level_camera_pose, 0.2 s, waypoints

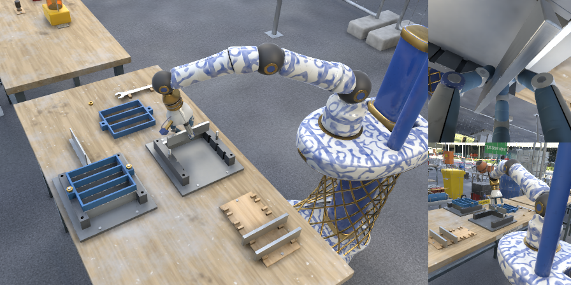R -37 947 1065, 32 94 13, -47 4 88, 5, tips 0 -15 147, 9 5 144, -2 6 143. Base. Camera 1031, 4 68 73, 100 -5 0
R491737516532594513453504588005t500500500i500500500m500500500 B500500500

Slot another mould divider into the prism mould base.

R491737516531594512453504588000t500517491i485491490m510490492
